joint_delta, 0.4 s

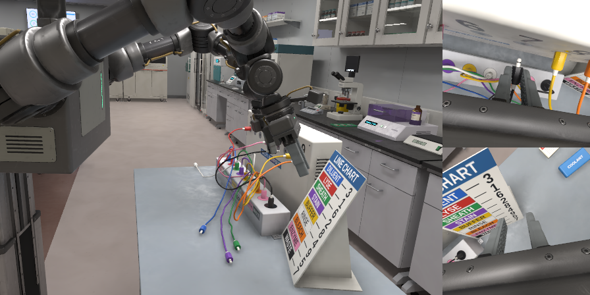R joints 121 14 -120 101 -70 -2 13, 614 -174 292, 44 -16 -88, -34 -94 0, 32. L joints 115 22 -127 92 -58 4 -11, 640 234 222, 31 5 -95, 18 -98 0, 15. Torso joints 814. Base. Camera 373 -883 519, 8 96 -25, 100 -8 5

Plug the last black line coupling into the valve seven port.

R500500500499500500499500 L496493498473502511485485 B500500500
